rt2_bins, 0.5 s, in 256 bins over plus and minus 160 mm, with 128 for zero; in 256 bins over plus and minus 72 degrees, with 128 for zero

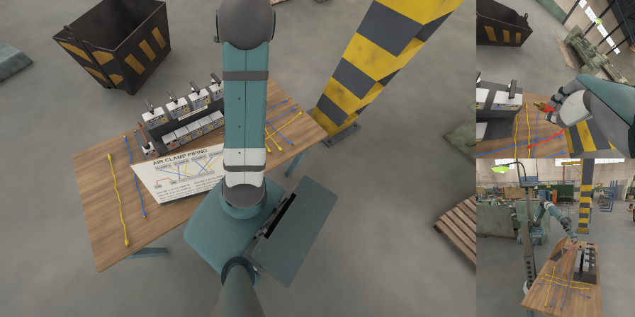R 482 -488 1292, 8 -3 -100, 58 -81 7, 9, tips 15 32 124, 22 56 126, 5 57 125. Base. Head -51 63. Camera -17 123 1811, 28 -35 -89, -78 -62 0

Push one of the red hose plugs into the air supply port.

0 128 128 128 128 128 128 255 128 128 128 128 128 128 128 128 128 151 128 128 128 128
